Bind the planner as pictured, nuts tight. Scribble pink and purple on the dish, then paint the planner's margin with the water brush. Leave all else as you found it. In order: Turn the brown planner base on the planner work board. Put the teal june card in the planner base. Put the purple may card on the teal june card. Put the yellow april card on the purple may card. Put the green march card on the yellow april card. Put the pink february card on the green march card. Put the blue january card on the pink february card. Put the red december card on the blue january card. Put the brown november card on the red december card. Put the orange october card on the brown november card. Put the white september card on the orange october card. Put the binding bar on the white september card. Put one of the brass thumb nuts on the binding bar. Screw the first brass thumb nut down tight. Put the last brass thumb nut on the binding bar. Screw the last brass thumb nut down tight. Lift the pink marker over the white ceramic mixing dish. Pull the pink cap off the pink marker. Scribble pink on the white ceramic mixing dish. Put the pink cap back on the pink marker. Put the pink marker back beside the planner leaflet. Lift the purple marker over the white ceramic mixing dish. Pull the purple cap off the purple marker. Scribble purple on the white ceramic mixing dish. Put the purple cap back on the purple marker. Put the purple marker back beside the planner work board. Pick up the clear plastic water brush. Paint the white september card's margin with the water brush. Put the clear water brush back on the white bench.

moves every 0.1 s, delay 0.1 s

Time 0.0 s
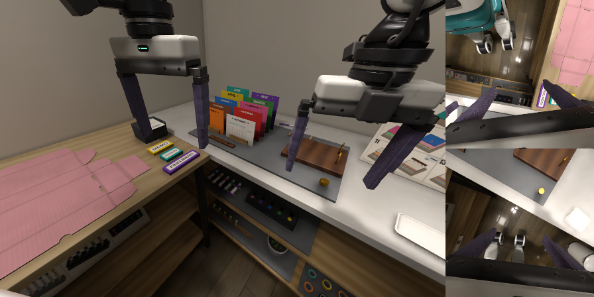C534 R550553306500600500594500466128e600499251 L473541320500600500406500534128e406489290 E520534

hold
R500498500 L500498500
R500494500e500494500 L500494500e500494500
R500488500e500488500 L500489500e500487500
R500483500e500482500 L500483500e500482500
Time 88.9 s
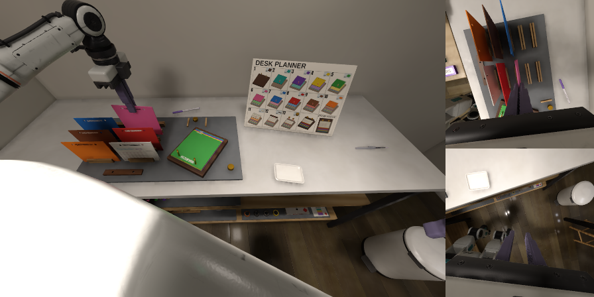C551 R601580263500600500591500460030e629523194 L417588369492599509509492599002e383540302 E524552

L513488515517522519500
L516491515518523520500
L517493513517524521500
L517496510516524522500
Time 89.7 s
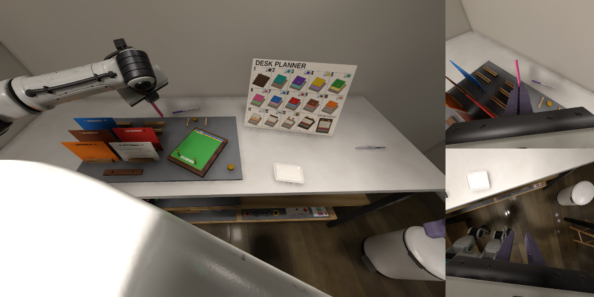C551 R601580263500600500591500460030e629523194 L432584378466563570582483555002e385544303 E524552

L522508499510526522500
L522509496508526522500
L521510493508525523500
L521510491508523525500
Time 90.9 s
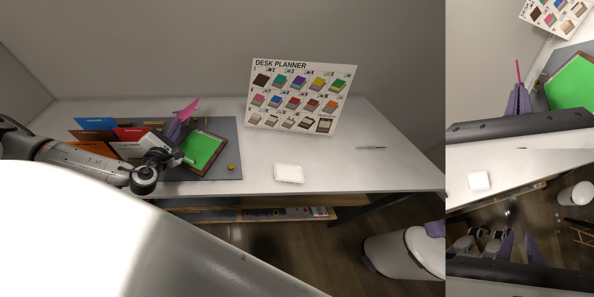C551 R601580263500600500591500460030e629522194 L459598359515514598556581480002e383552299 E524552

L513516466510521527500
L510517465512519526500
L508517466513518524500
L506518473510514518500
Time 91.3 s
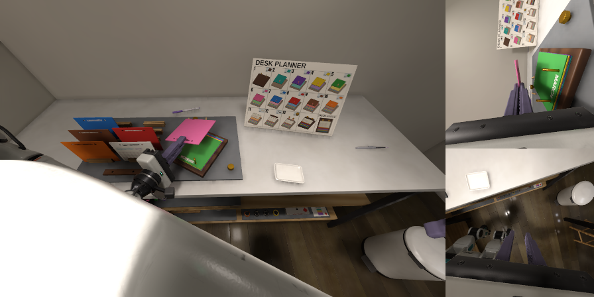C551 R601580263500600500591500460030e629522194 L464606342542509590507599487002e380552294 E524552

L503520484506508511500
L501517493503503505500
L501508498
hold
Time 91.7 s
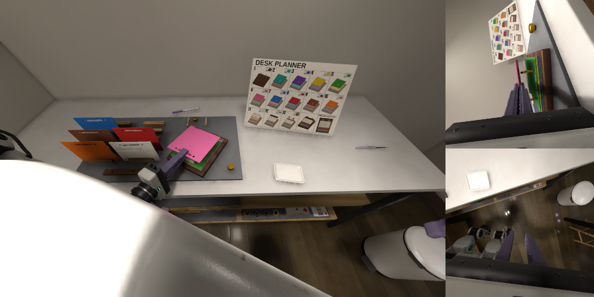C551 R601580263500600500591500460030e629522194 L465613337548509587496600493002e381555294 E524552

hold
hold
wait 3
L500501500
L500503501
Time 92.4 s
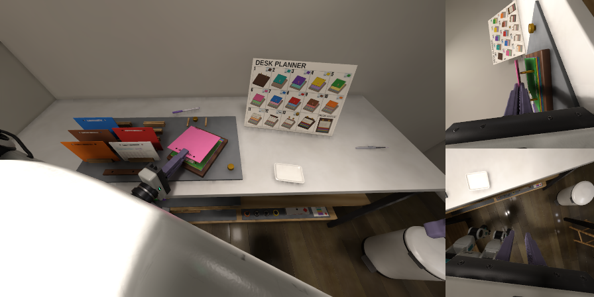C551 R601580263500600500591500460030e629522194 L465613338548509588496600492002e381555294 E524552

L500504501
L500504500
L500504500e503501504
L500504500
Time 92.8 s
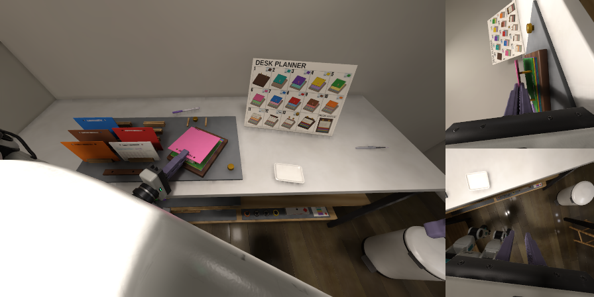C551 R601580263500600500591500460030e629522194 L465615338548509588496600492002e381556294 E524552

hold
hold
hold
L500505500
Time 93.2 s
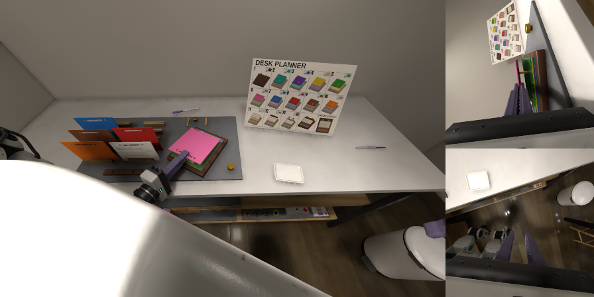C551 R601580263500600500591500460030e629522194 L465616338548509588496600492002e382557295 E524552

L500510500
L501508500
L500503500500500501500
L500500500
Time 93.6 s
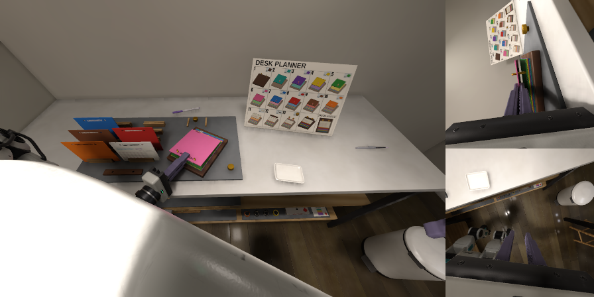C551 R601580263500600500591500460030e629523194 L465619338548509588496600492002e384559296 E524552

hold
hold
L500501500
L500502500500500500511
hold
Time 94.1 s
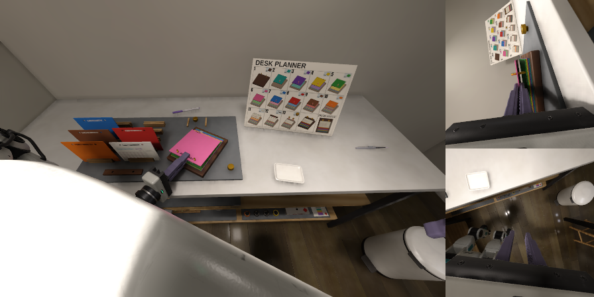C551 R601580263500600500591500460030e629523194 L465619338548509588495600492002e384559296 E524552

hold
hold
hold
hold
